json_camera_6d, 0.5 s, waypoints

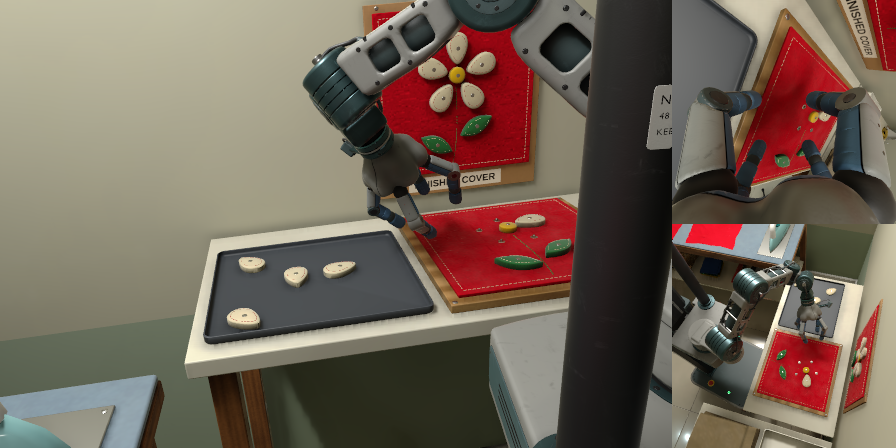R 152 -27 917, 55 58 60, 83 -38 -40, 85, tips 0 -52 158, 51 0 158, 0 51 157, -51 0 157. Camera 409, -8 -92 -38
{"arm": {"position": [0.152, -0.027, 0.917], "rotation": [0.011, -0.721, 0.693, 0.834, -0.376, -0.405], "gripper": 0.085, "thumb": [0.000, -0.052, 0.158], "index": [0.051, 0.000, 0.158], "middle": [0.000, 0.051, 0.157], "ring": [-0.051, 0.000, 0.157]}}

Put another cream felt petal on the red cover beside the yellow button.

{"arm": {"position": [0.005, 0.010, 0.904], "rotation": [-0.146, -0.743, 0.654, 0.848, -0.434, -0.304], "gripper": 0.086, "thumb": [0.000, -0.052, 0.158], "index": [0.051, 0.000, 0.158], "middle": [0.000, 0.052, 0.157], "ring": [-0.051, 0.000, 0.157]}}
